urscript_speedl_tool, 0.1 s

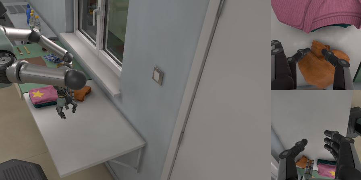R -290 1085 1297, 18 98 11, -86 21 -46, 47, tips 0 -34 145, 23 32 147, 0 31 147, -23 32 147. L -382 1238 1719, 1 100 0, -35 0 94, 31, tips 0 25 145, 23 -98 133, 0 -24 147, -23 -102 130. Base. Camera 2049, 7 55 83, 99 -12 0

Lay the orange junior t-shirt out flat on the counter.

speedl(in_tool([0.000, 0.000, 0.000, 0.00, 0.00, 0.00]), a=5) # right
rq_move(159) # right
set_thumb([0.000, 0.000, 0.000]) # right
set_index([0.000, 0.000, 0.000]) # right
set_middle([0.000, 0.000, 0.000]) # right
set_ring([0.000, 0.000, 0.000]) # right
speedl(in_tool([0.004, 0.024, 0.065, 0.01, 0.00, 0.43]), a=5) # left
rq_move(189) # left
set_thumb([0.000, 0.000, 0.000]) # left
set_index([0.000, 0.000, 0.000]) # left
set_middle([0.000, 0.000, 0.000]) # left
set_ring([0.000, 0.011, 0.003]) # left
set_base([0.000, 0.000, 0.00])
